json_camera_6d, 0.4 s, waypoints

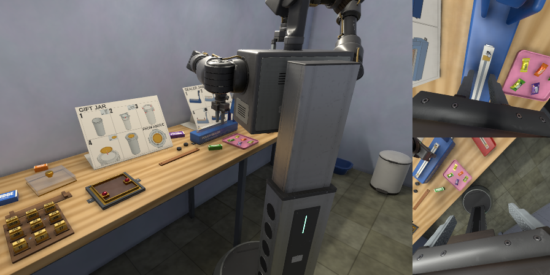R 380 -389 1147, -1 92 39, 97 -9 23, 110. L 85 -103 1467, 0 92 39, 70 28 -65, 31. Base. Camera 563, 1 -92 -39
{"right": {"position": [0.380, -0.389, 1.147], "rotation": [-0.244, -0.380, 0.892, 0.970, -0.088, 0.228], "gripper": 0.110}, "left": {"position": [0.085, -0.103, 1.467], "rotation": [0.709, -0.273, 0.650, 0.705, 0.281, -0.651], "gripper": 0.031}, "base": [0.000, 0.000, 0.000]}

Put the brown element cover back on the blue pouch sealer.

{"right": {"position": [0.379, -0.390, 1.147], "rotation": [-0.244, -0.380, 0.892, 0.970, -0.088, 0.228], "gripper": 0.110}, "left": {"position": [0.076, -0.143, 1.435], "rotation": [0.710, -0.270, 0.651, 0.704, 0.277, -0.654], "gripper": 0.031}, "base": [0.000, 0.000, 0.001]}
